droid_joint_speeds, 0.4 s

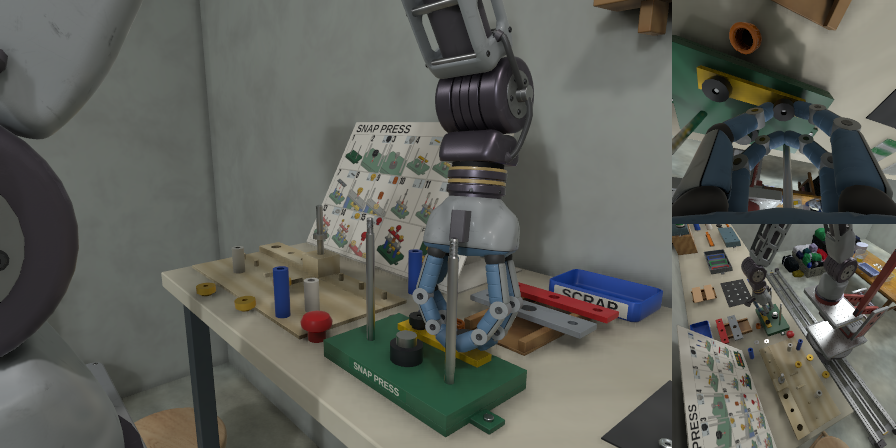R joints -1 26 122 -7 43 74, 706 -15 871, -18 -8 -98, 38 -93 0, 17, tips 18 -16 147, 18 17 146, -18 5 142, -18 -5 142. Torso joints 374. Camera 325 -316 1104, 57 79 -22, 81 -59 -2

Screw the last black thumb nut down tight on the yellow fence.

[0.07, -0.01, 0.03, 0.39, -0.06, 1.73, 0.98, 0.000, 0.000, 0.000, 0.000, 0.000, 0.000, 0.000, 0.000, 0.000, 0.000, 0.000, 0.000, 0.000]
